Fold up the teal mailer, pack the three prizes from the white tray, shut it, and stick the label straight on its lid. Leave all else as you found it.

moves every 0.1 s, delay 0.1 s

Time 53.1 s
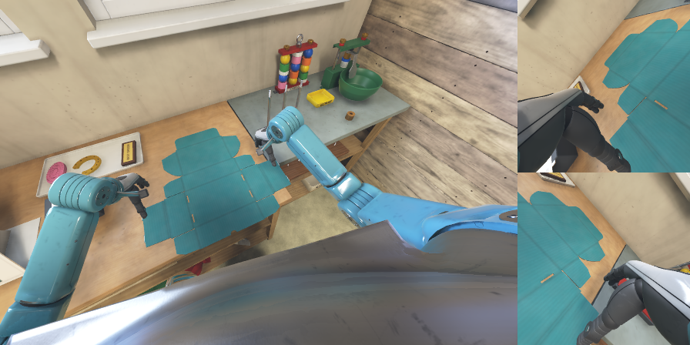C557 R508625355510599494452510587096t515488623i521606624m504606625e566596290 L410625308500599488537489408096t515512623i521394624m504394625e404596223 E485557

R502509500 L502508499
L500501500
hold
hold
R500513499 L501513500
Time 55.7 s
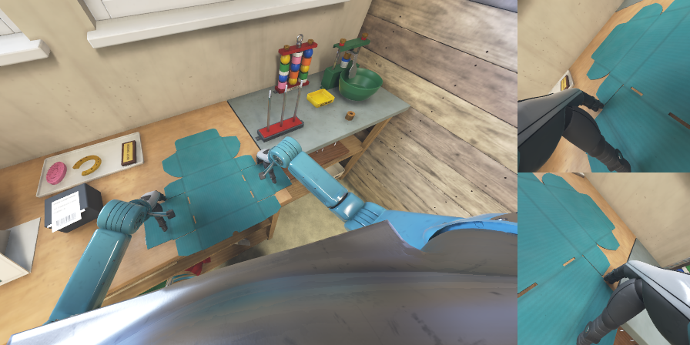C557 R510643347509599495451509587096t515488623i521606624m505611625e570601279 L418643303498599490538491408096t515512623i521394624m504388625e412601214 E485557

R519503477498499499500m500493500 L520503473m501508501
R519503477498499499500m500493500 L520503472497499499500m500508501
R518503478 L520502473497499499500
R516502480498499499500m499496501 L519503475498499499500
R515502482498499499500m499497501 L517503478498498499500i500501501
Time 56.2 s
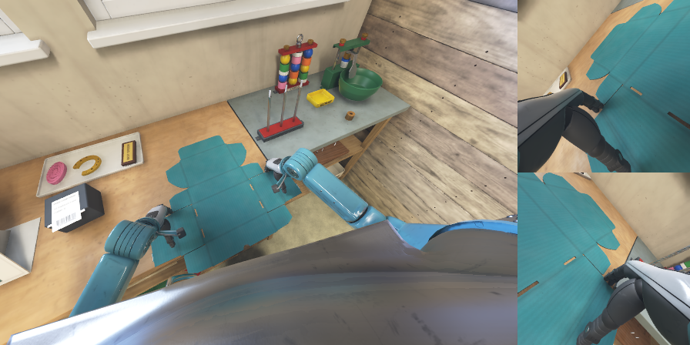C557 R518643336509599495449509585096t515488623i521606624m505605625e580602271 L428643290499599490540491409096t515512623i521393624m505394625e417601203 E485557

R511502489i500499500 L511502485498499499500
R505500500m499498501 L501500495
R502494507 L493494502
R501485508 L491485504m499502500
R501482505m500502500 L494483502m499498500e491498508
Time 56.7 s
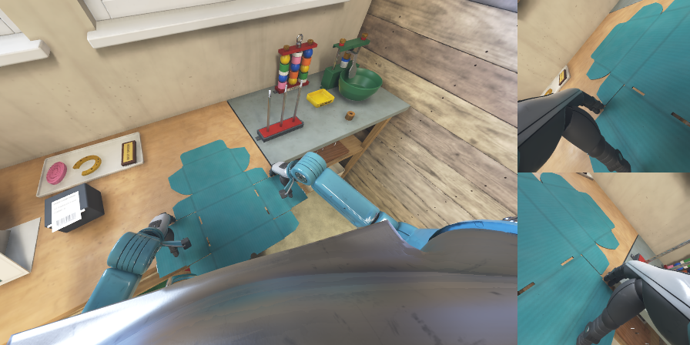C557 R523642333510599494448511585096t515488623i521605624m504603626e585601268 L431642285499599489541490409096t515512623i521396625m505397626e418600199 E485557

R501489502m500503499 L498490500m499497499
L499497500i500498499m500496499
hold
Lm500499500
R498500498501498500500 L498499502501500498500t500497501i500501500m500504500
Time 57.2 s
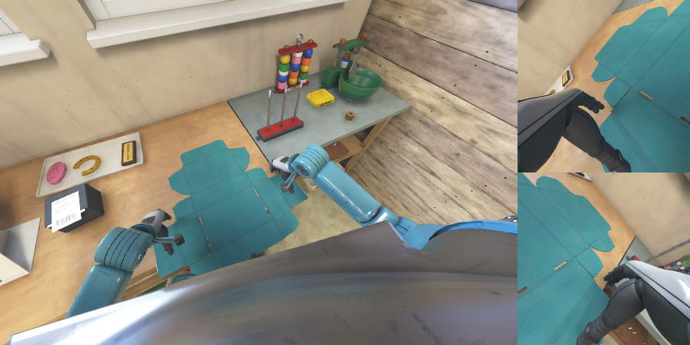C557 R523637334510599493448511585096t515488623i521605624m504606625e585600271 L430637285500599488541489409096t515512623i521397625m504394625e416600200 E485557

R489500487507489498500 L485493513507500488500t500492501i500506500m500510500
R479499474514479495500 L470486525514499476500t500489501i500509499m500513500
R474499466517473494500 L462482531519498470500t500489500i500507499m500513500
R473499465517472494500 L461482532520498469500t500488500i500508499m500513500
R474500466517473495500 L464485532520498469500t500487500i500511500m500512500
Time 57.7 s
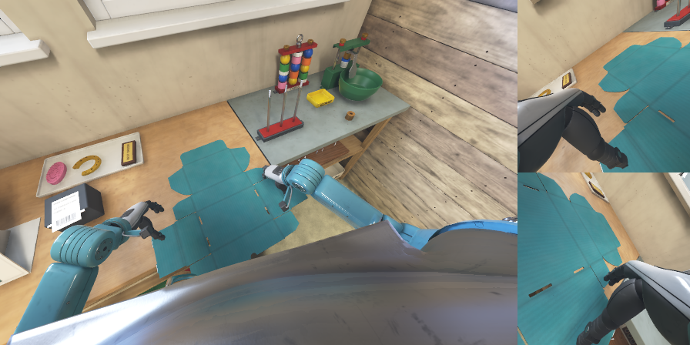C557 R516637326515598513429502570096t515488623i521605624m504606625e588600266 L421633294527596504539493408079t515502624i521408625m504406625e407595198 E485557

R474500467517473495500 L467491532520498469500t500487500i500512500m500512500
R474499467517473495500 L474505529520497469500t500488500i500512500m500512500e502507516
R475501467516474494500 L480517526519497469500t500489500i500512500m500512500e523522527
R478509472513478495500 L490525523518497471500t500490500i500512500m500512500
R479517477510483497500 L495527521517498474500t500491500i500512500m500512500
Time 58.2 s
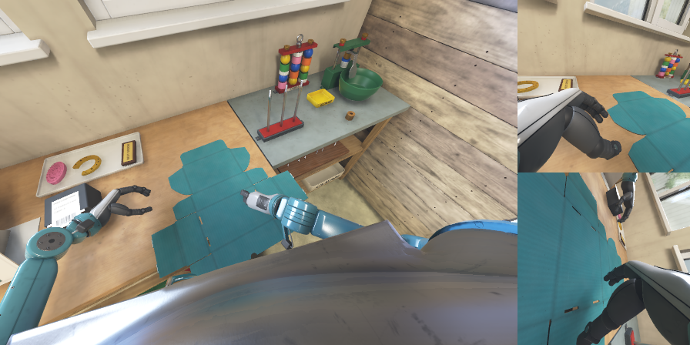C557 R502636310509587548404495527096t515488623i521605624m504606625e590600262 L407631311572560534541502409044t515484624i521424625m504425625e404595204 E485557

R484520483507489499500 L498522516513498481500t500491500i500512500m500512500
R492518491503495501500 L500511508507499491500t500490500i500505500m500505500
R499514497506499504500 Lt500490500i500506500m500504500
R502508498513500509500 Lt500493498i500506498m500503499
R503504497518500511500 Lt499500500i500502500m500502500
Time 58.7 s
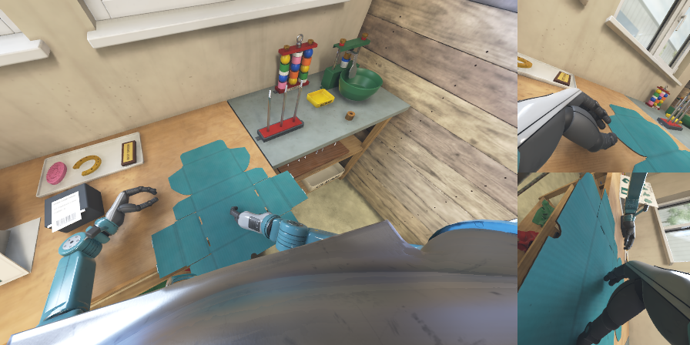C557 R495644303501579561401493510096t514487623i521605624m504606625e589601257 L406638318584531545545508411016t515470624i521438626m504438625e413601220 E485557

R503503498520500512500t503502501i500501500 Lt500499500i500501500
R503505498517500510500t504502501 Lt501488497i500507498m500503499
R503505498509499505500t504503501 Lt500498500i501500500m500500501
Rt505503501i501500500 Lt500495499i500503499m500502499
Rt507503501 Lt499505502i500496502m500498501
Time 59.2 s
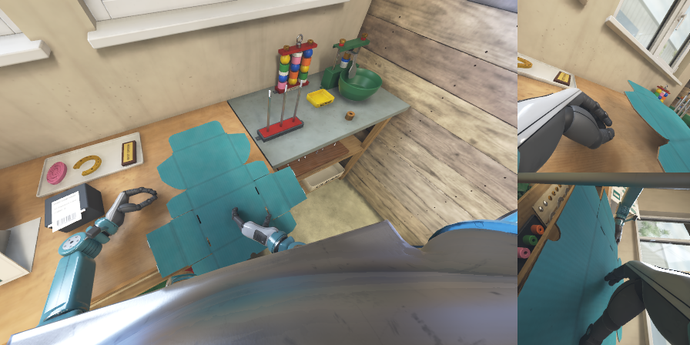C557 R496644302489558581403476505096t511487622i520607624m504606625e588600235 L406638318584531545545508411002t516461623i521445624m504442625e413601220 E485557

R501503503t508504502 Li500497501m500499500
Rt509504502i502498500
R501503503
Rt510504502i502498501
Rt511504502i502497501 L508500505501502499500
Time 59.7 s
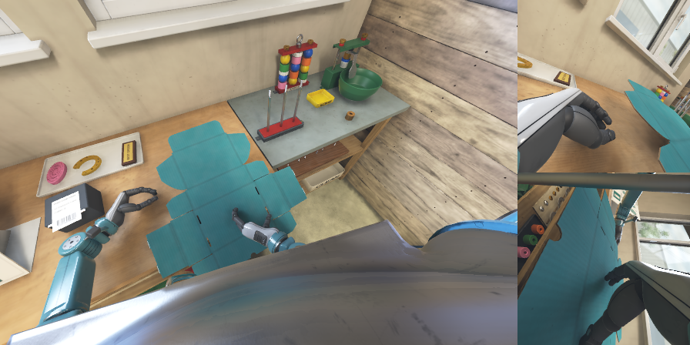C557 R496644302489558581403476504096t511487622i520607623m504606625e588600234 L406638318584531545544508411010t515466624i521441625m504441625e413601220 E485557

Rt511504502 L526499515502505498500
Rt512504502i502496501 L541498524502508497500
Rt513505502i502495501 L545498526502509496500
Ri502493502 L543497524502509496500
Rt513505502i501491503 L539496521501507498500
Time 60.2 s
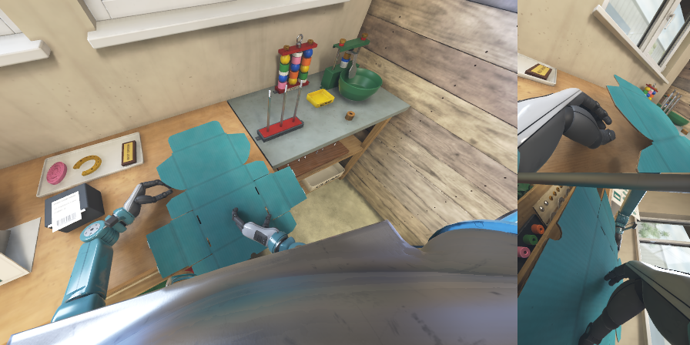C557 R496644302489558581403476504096t512487622i521607623m504606625e588600234 L421637325589527537536509407010t515466624i521440625m504441625e417602227 E485557

R500503504497501500500t514505502i501489504 L531495514503506502500
R499503505492501496500i501488503 L519493504509505506500
R499503506487502493500t514506502i501488503 L509493496515505510500
R500505506485502490500 L506493493518506512500
R500506506484502489500t511507502i501489502 L507492492519507512500
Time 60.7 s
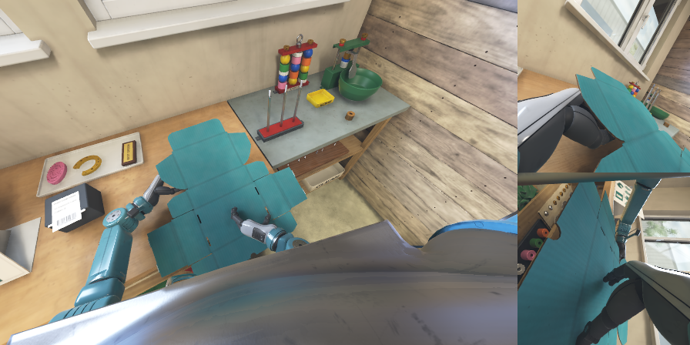C557 R495643302492565576402482506096t517486623i521602625m504606625e590601244 L434634330591528530524522406010t515466624i521440625m504441625e422603233 E485557

R500507506483502488500 L507491491519506512500
R501509505486501490500t506505501i502489502 L509489489521508514500
R503509504492501493500t504504501 L512485484524513516500i500501500
R504510503498502496500t502504501 L514482480527516519500t501501500
R504510502504502497500i504489502 L515484478527516521500e491499491
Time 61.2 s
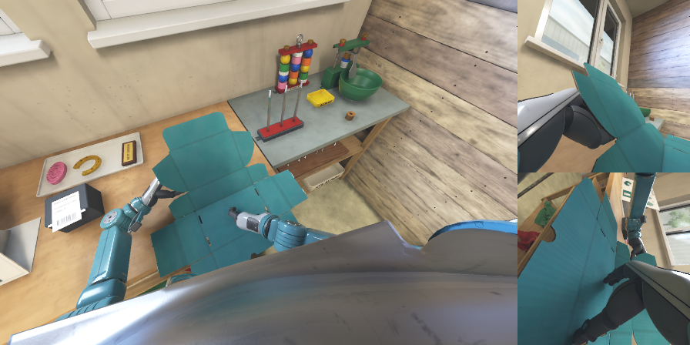C557 R494643303502580560400496508096t522489623i519600625m504606625e588602258 L439629324587539529500559419010t514465624i521440625m504441625e423604232 E485557

R505510501507502497500t501504501 L516488476526515523500t502501500
R505511501509502497500t500504501 L518491475526515525500
R505510502509502497500t499504501 L519495475523513525500t502501500
R505510502509501497500i504489502 L519500476517509523500
R505509502508501497500t500505501 L519505477513506521500
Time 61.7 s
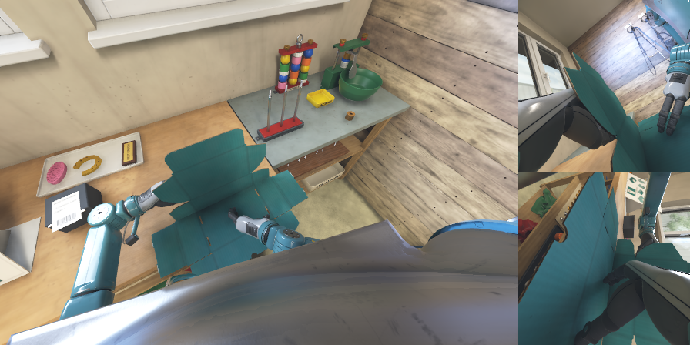C557 R494644303504572569400497509096t517487623i520599625m504606625e587603252 L447623312574561530452578459010t515466624i521441625m504441625e420604225 E485557

R505509502506501497500 L518509478512505521500t500500501
R504508503504501497500 L517512481511504521500
Ri504489503 L515513485510503519500
L512513488508501515500t500501500
Rt501502500i504491502 L510513491506499511500
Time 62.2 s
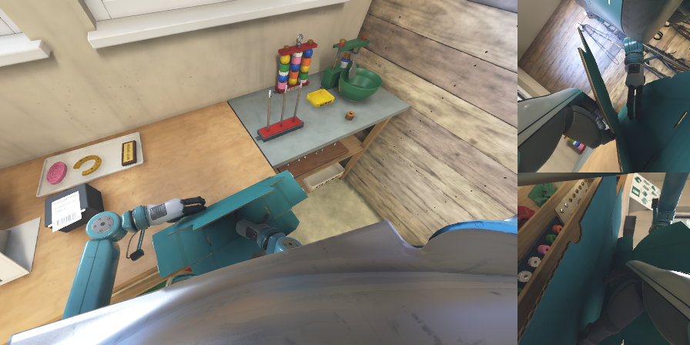C557 R494644302504564577400496508096t516490623i520599626m504606625e586603248 L455628301550577540423560480010t515466625i521441626m504441625e421604211 E485557

Ri505492501 L508512494504498508500
L506509497502498505500t500501500
Rt502502500i505493501 L505508498500498502500t501501500
hold
R505508503i505492502 L503505499499500500500t502501500
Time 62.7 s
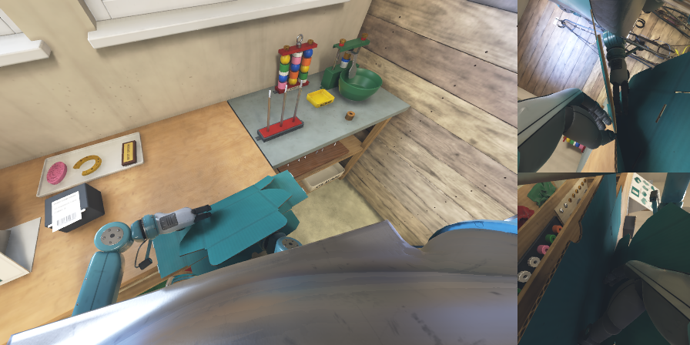C557 R494644303503564577400496508096t515491623i521598626m504606625e586603248 L458633299538580547416551482009t513466624i521441625m504441625e424604205 E485557

L502505500t503501500i501499500
Ri505491502
R504508503499501497500
Lt504501500i501499500
L502505499t504501501
Li501498501
Rt503501500 Lt502498500i500501500m500501500
Lt502494498i500504499m500502499
Lt502493498i500505499m500503499
Lt502495499i500503499m500501499
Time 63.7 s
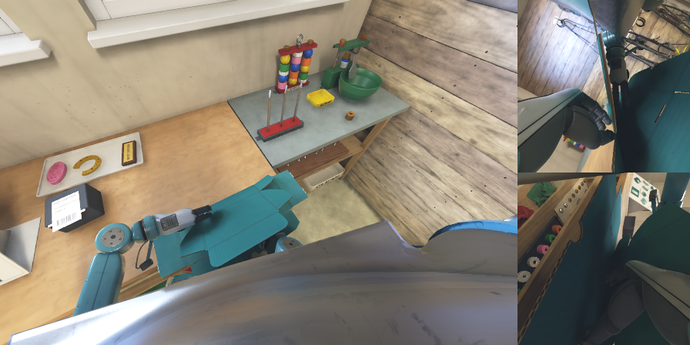C557 R494644303503564577400495508096t515492623i521598626m504606625e586603248 L458633298538579547416551482008t514465624i521441625m504441625e424604204 E485557

Rt504501500 Lt501499500
Lt500506502i501498501m500498501
Lt500507502m500498501
L498501502498501498500t500508502
L494494506496503494500t501507502
L488487511493503488500t501506502i501498501
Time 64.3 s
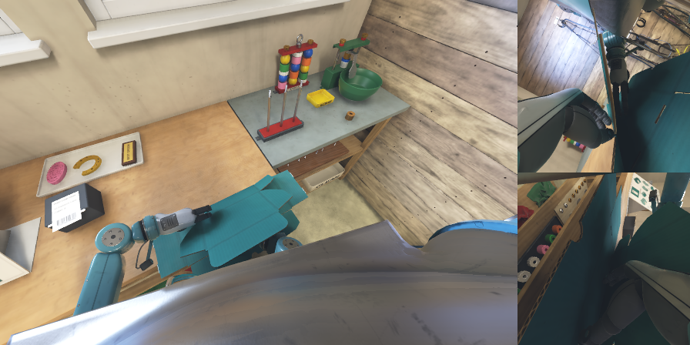C557 R494644303503564577400495508096t515492622i521598626m504606625e586603248 L458632299539579547416552482007t514463624i521441625m504441625e424604205 E485557

Rt504500501 L483483517489501481500t502505501
L480483523486498476500
L479487526486495474500t501500500i500501500
L479492528485493474500t500497499i500501499
L480498528481491474500t500496499
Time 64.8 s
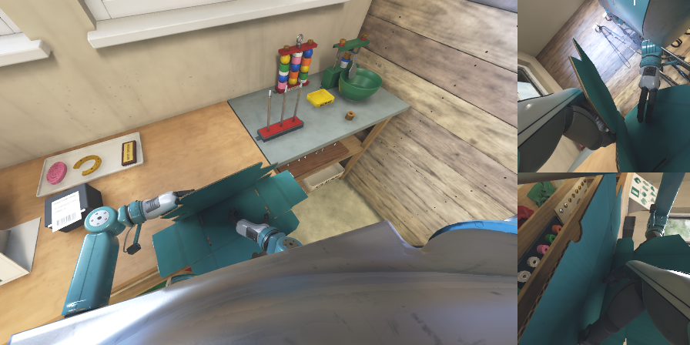C557 R494644303503564577400495508096t515492623i521598626m504606625e586603248 L450625307565569533439573469015t516470625i522439626m504441625e420604219 E485557

L472505527479489475500
Rt504501500 L457512525479488478500
Rt504500499i504492501 L447511511483489486500
L447503489489491497500
R504500508495500496500t505501500 L449497472494492505500
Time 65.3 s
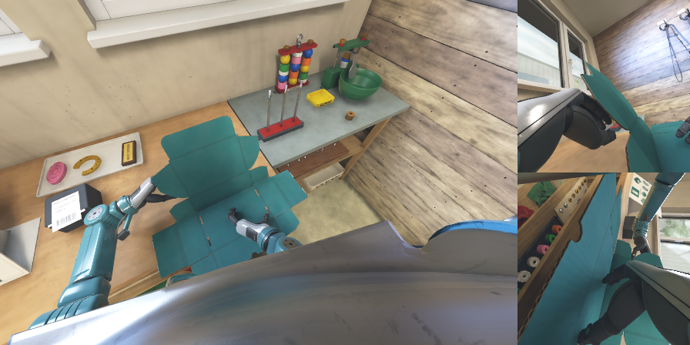C557 R494644302503564577400495508095t515492623i521598626m504606625e586603247 L432626318584548527478574436010t516466624i522440625m504441625e416601233 E485557

R501486517488498496500t506501501i504491502 L450494467495492507500
R497478526481494495500t501500501 L457493465497493507500
R493480529476491496500t496498501i499505500 L468493461500494506500
R492486530474489496500t495497500i497513497 L481493454503495505500
R492488532472488496500t496497500i497514497 L499493447507496504500
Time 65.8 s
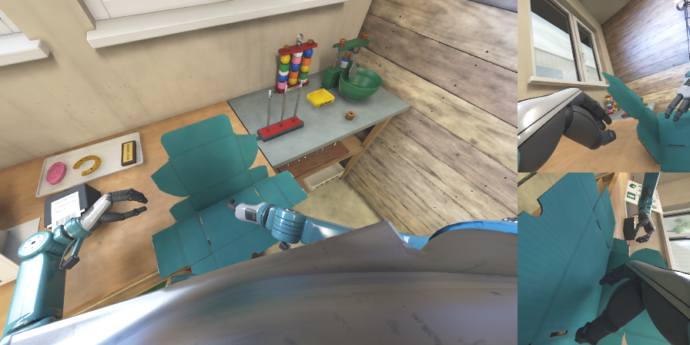C557 R493638310501580560400502500093t519491623i525592628m504606625e586600267 L409623301574558534481567428010t516466624i522440625m504441625e407598214 E485557

R491488535470488497500 L512494443510497504500
R491489536469489497500i499506498 L518495442511498504500e530496447
R491489531474491498500 L522495445511498504500e534494451
R494492517485494500500 L530497452512496504500e543494457
R498497504495498500500 L541501463511495505500e551493464
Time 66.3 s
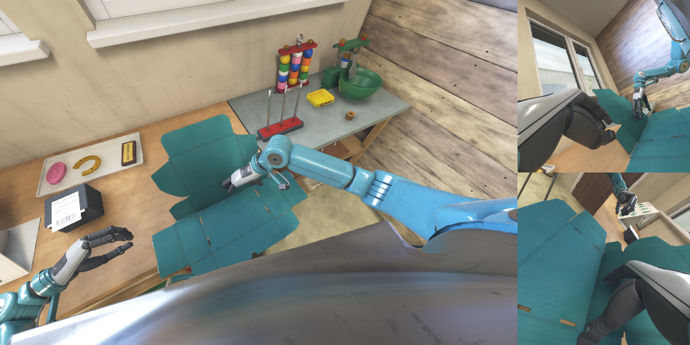C557 R488633326499599515402502478096t515488623i521604625m504606625e577588298 L413620273567557548479576439010t516466624i522440625m504441625e420597187 E485557

L552504480509494506500e546487467
L559507494508493507500e535481467
L561509500508492507500e526478469
L561509500507492507500e522478474
L561509500507492507500e520480479
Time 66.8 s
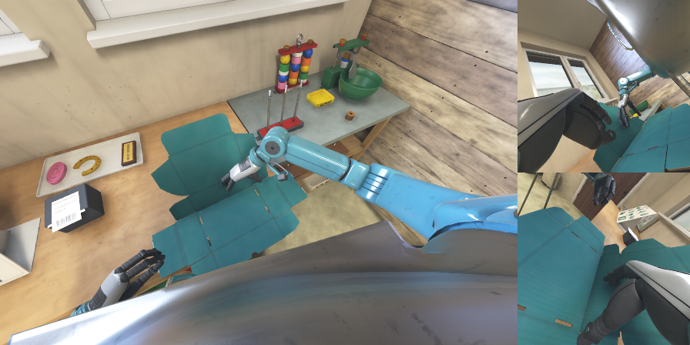C557 R488632327499599510403501476096t515488623i521604625m504606625e575587300 L439622264553554565476583450010t516466624i522440625m504441625e441589169 E485557

L552508500506493506500e517485486
L529505500503496504500e509493493
Le502498498
hold
L500500500
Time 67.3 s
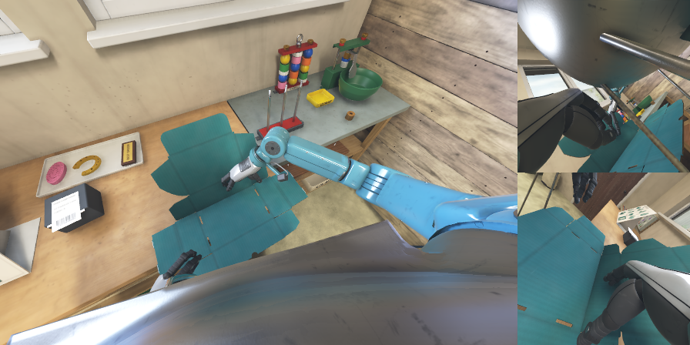C557 R488632327499599510403501477096t515488623i521604625m504606625e575587300 L459625264541553574474585454010t516466624i522440625m504441625e448583162 E485557

hold
L500500500
B498498504
B493490517
B486480535
B480471550
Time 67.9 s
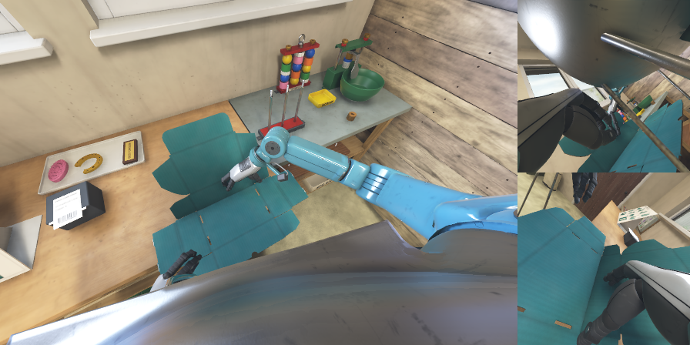C557 R488632327499599510403502477096t515488623i521604625m504606625e576587300 L459625264542553574474585454010t516466624i522440625m504441625e449583162 E485557

B478466556
B479468553
B483475542
B490486525
hold
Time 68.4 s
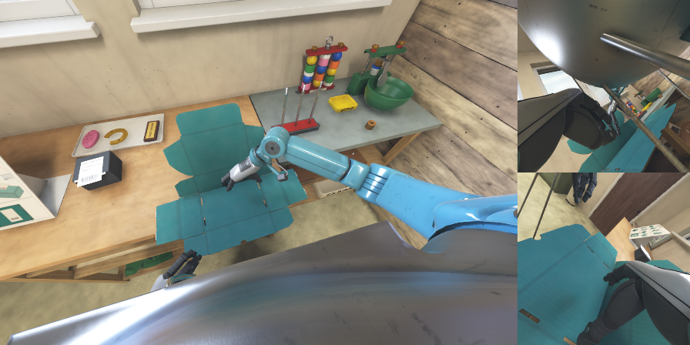C557 R488632327499599510403501477096t515488623i521604625m504606625e575587300 L459625264541553574474585454010t516466624i522440625m504441625e448583163 E485557

hold
hold
hold
hold
hold
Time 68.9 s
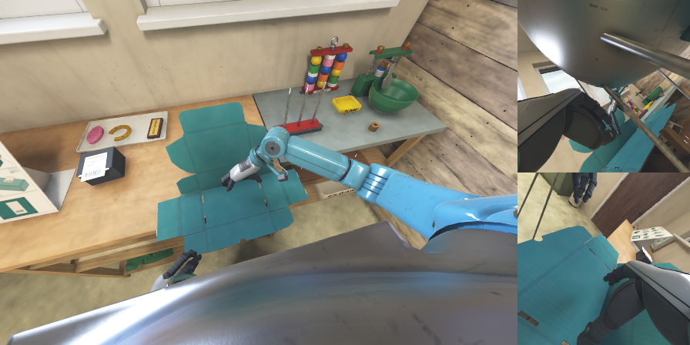C557 R488632327499599510403501477096t515488623i521604625m504606625e575587300 L459625264542553574474585454010t516466624i522440625m504441625e448583163 E485557

hold
hold
hold
hold
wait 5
R500508500 L510508503t499502500i500498500m500497500e496503503
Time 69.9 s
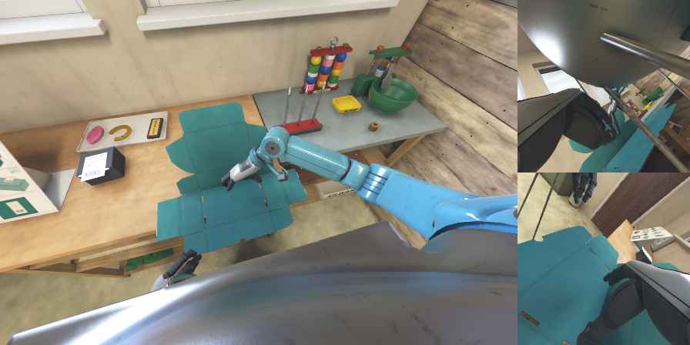C557 R488632327499599510403501477096t515488623i521604625m504606625e575587300 L459625264542553574474585454010t516466624i522440625m504441625e448583163 E485557

R500514499500499500500 L520517506t499508500i500492500m500492500e493507506
R500515499 L524521508t500513500i500487500m500486500e496510509
R501512500 L523521507500499500500t500517500i500483500m500483500e505511511
R501510500 L524521507t500514500i500486500m500486500e512511513
R500509500 L524521507
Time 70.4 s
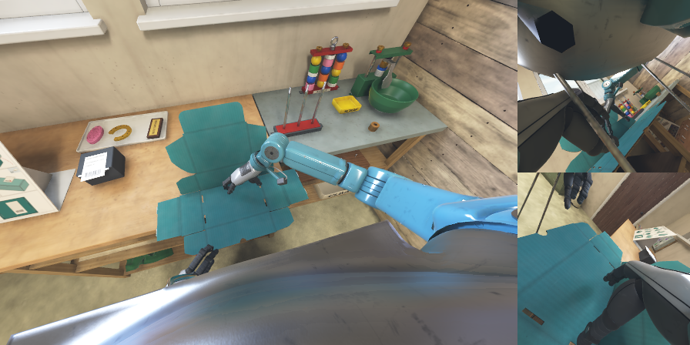C557 R488638326499599510403501476096t515488623i521604625m504606625e575588299 L469634267541553574474585454040t515480624i522425625m504425625e448586166 E485557

R500509500 L523521509
R500509500 L520520511
R500509500 L509514517
R500509500 L495507524
R500511500 L486501528
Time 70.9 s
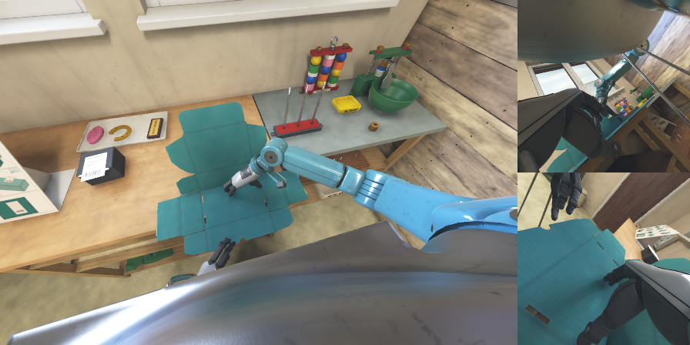C557 R488643326499599510403501476096t515488623i521604625m504606625e574590297 L477643274541553574474585454051t515486624i522420625m504420625e454593175 E485557

R500512500 L484499526
R501513500m500501501 L489499516e490507509
Ri500502499 L495499507e494502502
Rm500503502 L498493502e497498496
Ri500503499 L500487501499499500500e498496492
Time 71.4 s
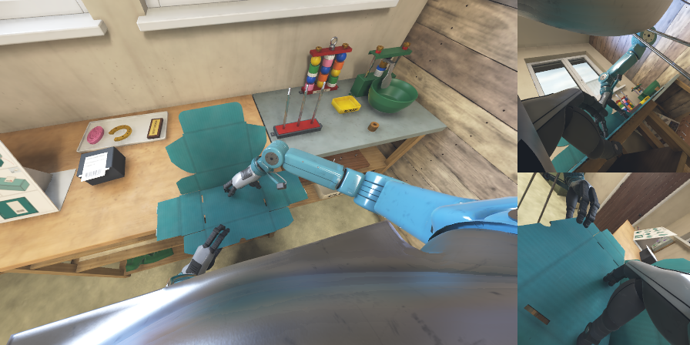C557 R487644327495599511403498476096t515488623i521604625m504604624e574590297 L472643283541553574474585454052t516487624i522420625m504420625e449597181 E485557

Ri500504499 L500484502e495495490
Ri500505498m499504501 L499483504498500501500e488495491
L498481506498500501500t499497500e481496493
Ri500502499m499505501 L498479509497500501500t499496500
Rt501500500 L497480513496499502500t499495500
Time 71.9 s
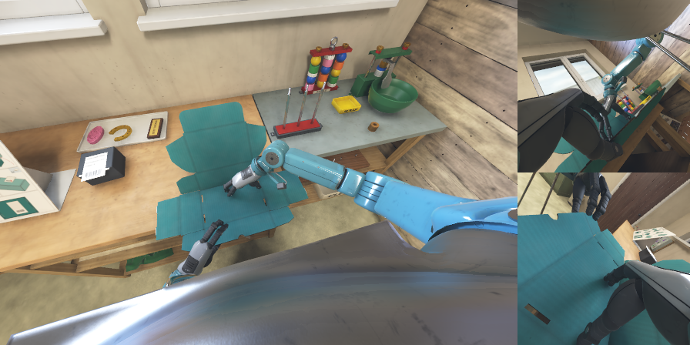C557 R487644327495599511403498476096t515487623i521605624m504604625e574590297 L472634284540556573474583451055t515490624i522420625m504420625e445595177 E485557

L495481517495497503500t499494500
Rm499506501 L493484520494496503500t499493500
L492487523493495503500t499491500
Rm500506501 L492491526493495504500t499490499
R502512498499499496500i500504499m501506501 L493493528492495504500t499488499
